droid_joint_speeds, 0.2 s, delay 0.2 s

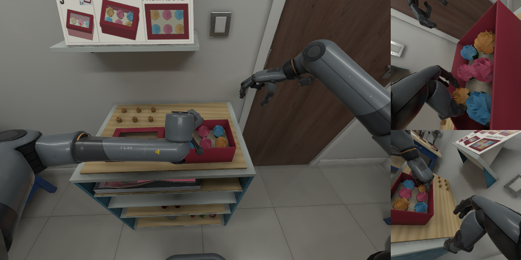R joints 45 68 -22 98 101 -70 -26, 620 -244 201, 9 15 -99, 53 83 17, 66, tips 17 5 123, 27 88 125, 6 88 125, -13 40 66. L joints 67 49 -78 122 21 -76 51, 562 11 95, 39 31 -87, -77 63 -13, 24, tips 17 -18 123, 26 -72 125, 6 -45 64, -14 -43 56. Torso joints 565. Base. Head -2 45. Camera 131 -3 522, 71 -2 -71, -3 -100 0

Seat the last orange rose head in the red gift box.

[0.00, 0.00, 0.00, 0.00, 0.00, 0.00, 0.00, 0.32, 0.000, 0.000, 0.000, 0.000, 0.000, 0.000, 0.000, 0.000, 0.000, 0.000, 0.000, 0.000, 0.00, 0.00, 0.00, 0.00, 0.00, 0.00, 0.00, 0.71, -0.001, 0.007, 0.000, 0.000, -0.007, 0.000, 0.000, 0.000, 0.000, 0.000, 0.000, 0.000, 0.000, 0.000, 0.000, 0.00, 0.00, 0.00]
